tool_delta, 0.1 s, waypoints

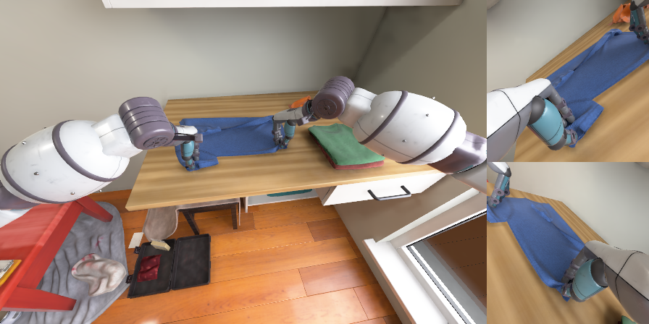R 146 407 505, -3 100 2, -56 -3 83, 1, tips 21 44 154, 30 65 155, 6 67 155. L -179 407 412, 0 100 3, 0 3 -100, 15, tips 21 -27 153, 30 -63 155, 6 -63 155. Base. Head 0 46. Camera 1229, 0 72 69, 100 0 0

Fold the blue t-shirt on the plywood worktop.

R500501504500499501499t500506499i500496499m500496500 L499498504501500500493t501492499i499504499m500502500 B500500500 E504500
